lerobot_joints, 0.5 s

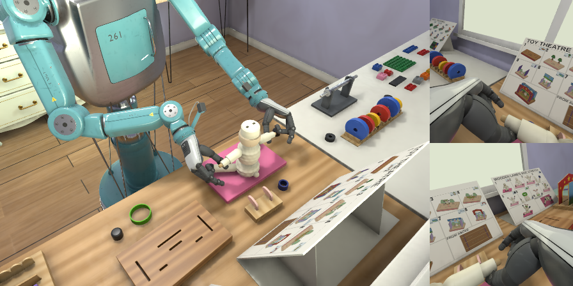R joints 32 15 -50 88 -31 -70 142, 605 -128 835, 74 34 -58, 41 -91 0, 30, tips 14 15 124, 15 76 126, 6 43 74. L joints 39 15 -41 72 -2 -32 105, 665 90 834, 47 -67 -57, -82 -57 0, 29, tips 14 -16 125, 15 -76 125, 6 -43 75. Torso joints 306. Base. Camera 925 -566 1460, -45 58 -68, 80 60 -2
{"right_j1.pos": 32.2, "right_j2.pos": 14.8, "right_j3.pos": -49.8, "right_j4.pos": 87.7, "right_j5.pos": -31.0, "right_j6.pos": -69.8, "right_j7.pos": 141.7, "right_grip.pos": 31, "right_thumb_x.pos": 14.1, "right_thumb_y.pos": 15.4, "right_thumb_z.pos": 124.3, "right_index_x.pos": 15.5, "right_index_y.pos": 76.5, "right_index_z.pos": 125.6, "right_middle_x.pos": 6.2, "right_middle_y.pos": 43.5, "right_middle_z.pos": 74.4, "left_j1.pos": 38.7, "left_j2.pos": 15.1, "left_j3.pos": -40.9, "left_j4.pos": 72.1, "left_j5.pos": -2.0, "left_j6.pos": -31.9, "left_j7.pos": 104.5, "left_grip.pos": 31, "left_thumb_x.pos": 14.0, "left_thumb_y.pos": -15.5, "left_thumb_z.pos": 124.5, "left_index_x.pos": 14.9, "left_index_y.pos": -76.5, "left_index_z.pos": 125.3, "left_middle_x.pos": 6.2, "left_middle_y.pos": -43.2, "left_middle_z.pos": 74.6, "t1.pos": 306.0, "forward.pos": 0.0, "left.pos": 0.0, "turn_left.pos": 0.0}

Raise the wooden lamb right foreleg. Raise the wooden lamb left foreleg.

{"right_j1.pos": 33.5, "right_j2.pos": 15.9, "right_j3.pos": -47.6, "right_j4.pos": 95.6, "right_j5.pos": -27.3, "right_j6.pos": -75.4, "right_j7.pos": 135.5, "right_grip.pos": 26, "right_thumb_x.pos": 16.1, "right_thumb_y.pos": 19.5, "right_thumb_z.pos": 124.3, "right_index_x.pos": 15.7, "right_index_y.pos": 76.7, "right_index_z.pos": 124.9, "right_middle_x.pos": 6.2, "right_middle_y.pos": 43.5, "right_middle_z.pos": 74.6, "left_j1.pos": 41.3, "left_j2.pos": 18.7, "left_j3.pos": -42.0, "left_j4.pos": 80.3, "left_j5.pos": 3.2, "left_j6.pos": -39.6, "left_j7.pos": 103.5, "left_grip.pos": 26, "left_thumb_x.pos": 16.1, "left_thumb_y.pos": -20.3, "left_thumb_z.pos": 123.6, "left_index_x.pos": 14.8, "left_index_y.pos": -76.6, "left_index_z.pos": 125.3, "left_middle_x.pos": 6.1, "left_middle_y.pos": -43.2, "left_middle_z.pos": 74.7, "t1.pos": 306.6, "forward.pos": 0.0, "left.pos": 0.0, "turn_left.pos": 0.0}
